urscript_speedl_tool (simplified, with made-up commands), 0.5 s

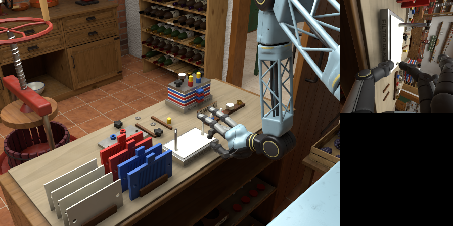R 154 728 1024, -62 42 66, -29 -91 31, 11, tips 0 -18 176, 30 110 167, 0 17 178, -30 113 166. Base. Camera 810, 0 51 86, 100 1 0

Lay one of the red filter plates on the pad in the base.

speedl(in_tool([-0.001, 0.017, -0.020, 0.03, 0.00, 0.00]), a=5)
rq_move(235)
set_thumb([0.000, 0.000, 0.000])
set_index([0.000, 0.018, -0.013])
set_middle([0.000, 0.000, 0.000])
set_ring([0.000, 0.011, -0.008])
set_base([0.000, 0.000, 0.000])
